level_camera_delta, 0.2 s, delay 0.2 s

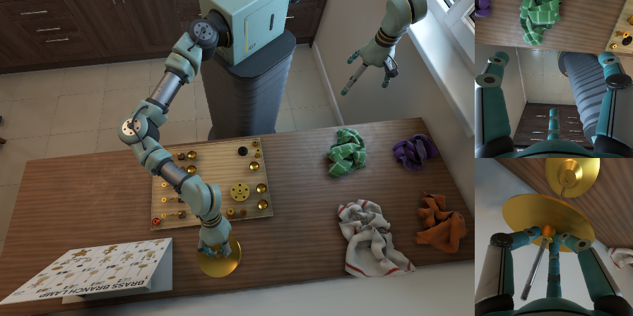R -66 790 16, 14 84 -52, 96 0 26, 13, tips 0 -31 146, 5 3 146, -6 4 146. L 401 614 552, 0 100 0, -75 0 -66, 142, tips 0 82 147, 71 -41 147, -71 -41 147. Base. Camera 1010, -2 92 39, 100 2 0

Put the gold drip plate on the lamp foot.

R500598500500500500503t500518493i480488485m520487484 L500500500500500500500
